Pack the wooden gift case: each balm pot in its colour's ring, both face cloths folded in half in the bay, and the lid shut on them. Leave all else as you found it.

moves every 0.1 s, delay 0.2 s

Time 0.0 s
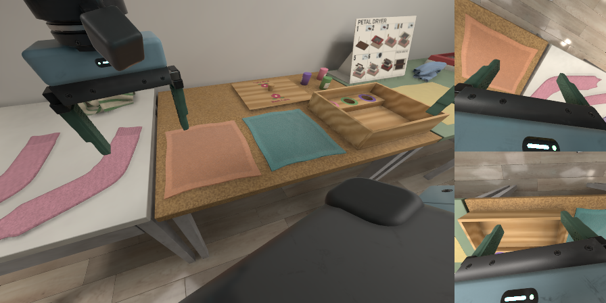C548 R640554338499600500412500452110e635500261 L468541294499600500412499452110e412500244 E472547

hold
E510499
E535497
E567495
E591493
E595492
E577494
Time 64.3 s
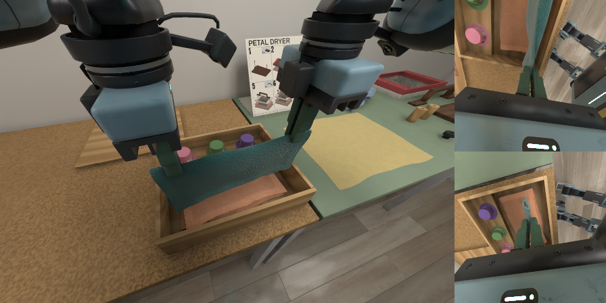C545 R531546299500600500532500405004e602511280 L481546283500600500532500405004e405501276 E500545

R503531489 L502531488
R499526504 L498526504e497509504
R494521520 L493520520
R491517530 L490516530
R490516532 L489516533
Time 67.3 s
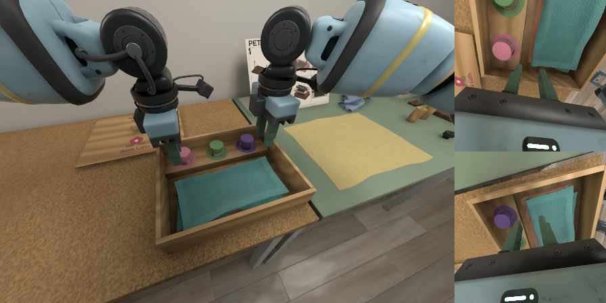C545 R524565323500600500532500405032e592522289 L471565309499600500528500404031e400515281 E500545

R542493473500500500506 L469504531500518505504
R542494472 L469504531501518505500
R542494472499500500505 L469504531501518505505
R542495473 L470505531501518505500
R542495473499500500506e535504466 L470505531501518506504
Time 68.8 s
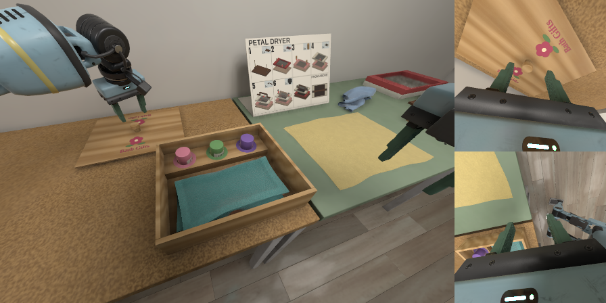C545 R578554288500600500532500405061e638527249 L420568359478596519435500424065e397523281 E500545

L485502518503510502500
hold
hold
hold
hold
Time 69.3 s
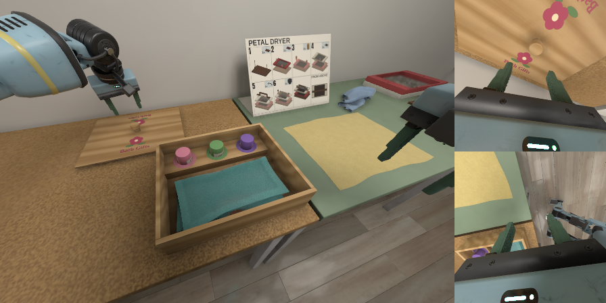C545 R578554288500600500532500405061e638527249 L412569369479594527422500438065e397525282 E500545

hold
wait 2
L499520496
L498539493
L497544494
L500535498
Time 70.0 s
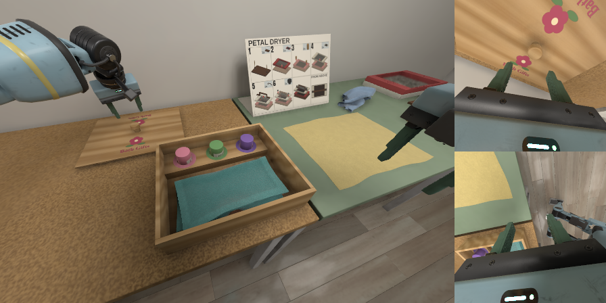C545 R578554288500600500532500405061e638527249 L411575368479594527422500438065e396526282 E500545

L500521499
hold
L500500500
hold
L500500500500500500460
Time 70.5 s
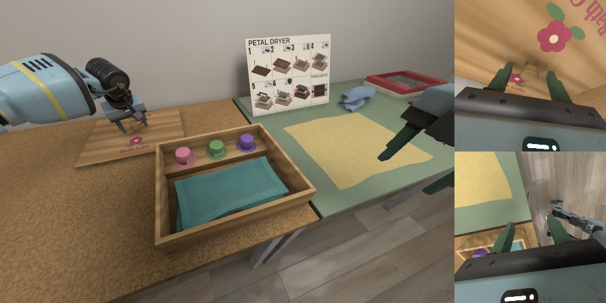C545 R578554288500600500532500405061e638527249 L411587367479594527422500438065e393533281 E500545

L500501500500500500460
L500502500500500500460
L500502500500500500460
L500501500499500500468
hold
hold
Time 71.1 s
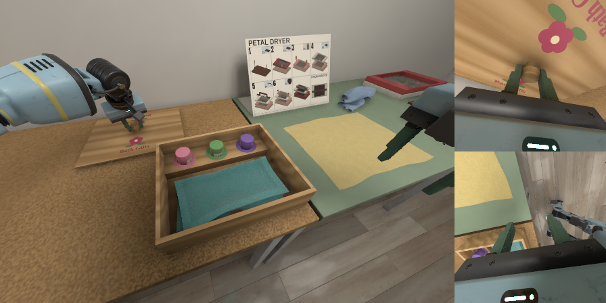C545 R578554288500600500532500405061e638527249 L411587367479594527422500438032e393533281 E500545

hold
hold
L499478500
L500455500
L504440499
L510443494
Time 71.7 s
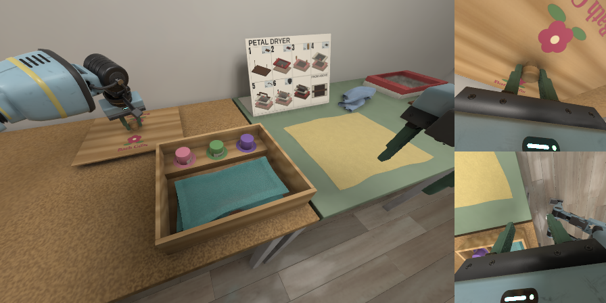C545 R578554288500600500532500405061e638527249 L411582367479594526422499438031e394532281 E500545

L523456486e503476494
L536472478e501481494
L543486472e501487496
L545494470
L546499469
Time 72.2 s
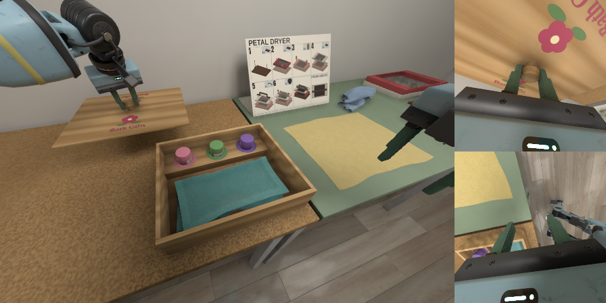C545 R578554288500600500532500405061e638527249 L422560360479594526422500438031e396520280 E500545

L547499469
L548498469
L547498469
L547499470e518491506
L547499470e522490507
